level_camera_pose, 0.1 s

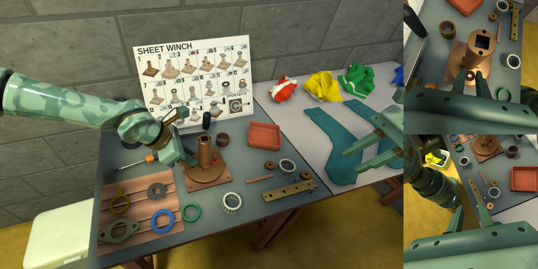R 337 341 254, -58 82 -4, -7 0 100, 32. L -29 441 337, 56 81 16, 28 0 -96, 22. Base. Head 6 46. Camera 1295, 0 72 70, 100 0 0
R584585313442582496493500600032 L493610334556581516528500404022 B500500500 E500500

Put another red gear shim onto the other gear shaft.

L493611335555582516528500404016 E501500
